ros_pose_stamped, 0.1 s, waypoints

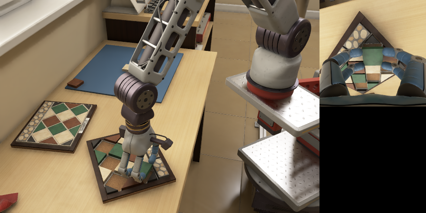R 862 102 35, -1 0 -100, 79 62 -1, 40, tips 18 -28 131, 18 28 130, -18 28 130, -18 -28 130. Base. Camera 1085 645 670, -37 -72 -59, -89 46 0
pose: {position: {x: 0.8622, y: 0.1024, z: 0.0352}, orientation: {x: -0.436, y: -0.900, z: 0.003, w: 0.005}}
gripper: {position: 0.0402}
thumb: {thumb_x: 0.0180, thumb_y: -0.0282, thumb_z: 0.1306}
index: {index_x: 0.0184, index_y: 0.0280, index_z: 0.1302}
middle: {middle_x: -0.0184, middle_y: 0.0279, middle_z: 0.1302}
ring: {ring_x: -0.0184, ring_y: -0.0275, ring_z: 0.1303}
base: {forward: 0.0000, left: 0.0000, turn_left: 0.000}

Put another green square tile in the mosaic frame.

pose: {position: {x: 0.8623, y: 0.1023, z: 0.0292}, orientation: {x: -0.436, y: -0.900, z: 0.003, w: 0.005}}
gripper: {position: 0.0254}
thumb: {thumb_x: 0.0180, thumb_y: -0.0233, thumb_z: 0.1286}
index: {index_x: 0.0184, index_y: 0.0231, index_z: 0.1292}
middle: {middle_x: -0.0184, middle_y: 0.0219, middle_z: 0.1275}
ring: {ring_x: -0.0184, ring_y: -0.0229, ring_z: 0.1290}
base: {forward: 0.0000, left: -0.0001, turn_left: 0.000}
